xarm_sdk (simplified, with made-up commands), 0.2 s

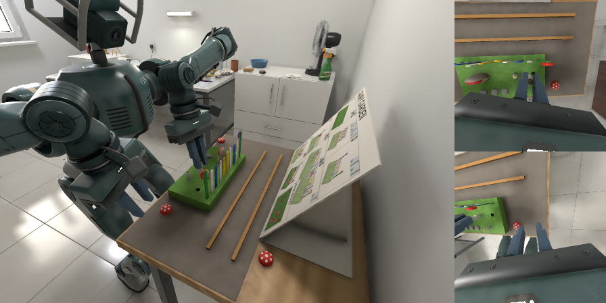R 401 -261 131, 10 25 -96, 15 -96 -24, 24. L 417 -79 118, 25 -5 -97, -25 -97 -1, 11. Base. Camera 671 -448 432, -37 76 -54, 90 44 0
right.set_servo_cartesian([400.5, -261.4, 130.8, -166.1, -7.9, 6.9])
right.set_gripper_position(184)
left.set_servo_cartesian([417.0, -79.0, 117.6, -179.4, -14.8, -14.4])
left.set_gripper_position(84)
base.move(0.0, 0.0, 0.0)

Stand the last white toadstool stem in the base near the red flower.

right.set_servo_cartesian([400.6, -261.1, 131.2, -166.1, -7.9, 6.9])
left.set_servo_cartesian([412.3, -91.2, 90.1, -179.6, -14.9, -14.4])
left.set_gripper_position(0)
